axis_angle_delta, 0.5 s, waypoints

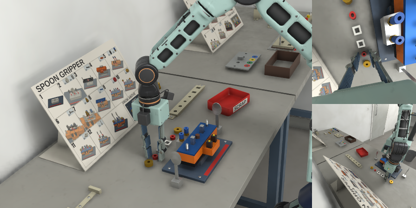R 549 98 23, 0 0 -100, -98 18 0, 34. Base. Camera 122 1139 814, 32 -82 -48, -94 -32 -8

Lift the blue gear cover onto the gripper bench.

position: 0.0 0.0 0.0; gripper: 6.8
base: 0.0 0.0 0.0
